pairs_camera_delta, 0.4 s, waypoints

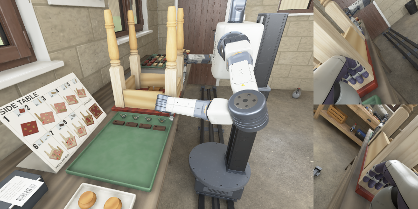R 205 -173 1312, -5 99 15, -23 14 -96, 57, tips 15 10 124, 21 84 126, 4 79 125, -13 83 122, -27 87 109. L 88 49 907, 12 66 74, -20 75 -64, 57, tips 15 -9 124, 21 -84 125, 4 -79 125, -13 -85 121, -28 -87 109. Base. Camera 1284, -3 -88 -47

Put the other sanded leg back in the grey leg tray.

R: position x=-3 y=+7 z=-10 rotation rx=+0.1 ry=-0.1 rz=-0.2 grip=+6 thumb thumb_x=+0 thumb_y=+0 thumb_z=+0 index index_x=+0 index_y=+0 index_z=+0 middle middle_x=-1 middle_y=+12 middle_z=+1 ring ring_x=+0 ring_y=+2 ring_z=+0 little little_x=+0 little_y=+0 little_z=+0 | L: position x=+3 y=-4 z=+8 rotation rx=-0.3 ry=+0.2 rz=+0.1 grip=+6 thumb thumb_x=+0 thumb_y=+0 thumb_z=+0 index index_x=+0 index_y=+0 index_z=+0 middle middle_x=+0 middle_y=-12 middle_z=+0 ring ring_x=+0 ring_y=+0 ring_z=+0 little little_x=+0 little_y=+0 little_z=+0 | base forward=+0 left=+0 turn_left=+0.0
